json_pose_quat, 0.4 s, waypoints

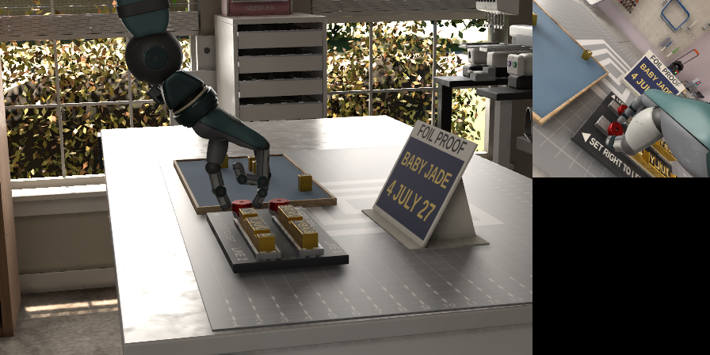R 80 -549 47, 0 0 -100, 1 -100 0, 16, tips 17 25 125, 15 70 126, 7 43 70. Base. Camera -1122 -360 348, 96 -18 -22, -19 -98 -2
{"arm": {"position": [0.080, -0.549, 0.047], "rotation": [0.000, 1.000, 0.004, 0.000], "gripper": 0.016, "thumb": [0.017, 0.025, 0.125], "index": [0.015, 0.070, 0.126], "middle": [0.007, 0.043, 0.070]}, "base": [0.000, 0.000, 0.000]}

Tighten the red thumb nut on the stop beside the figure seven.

{"arm": {"position": [0.079, -0.549, 0.047], "rotation": [0.000, 1.000, 0.005, 0.000], "gripper": 0.005, "thumb": [-0.002, 0.034, 0.124], "index": [0.033, 0.062, 0.125]}}
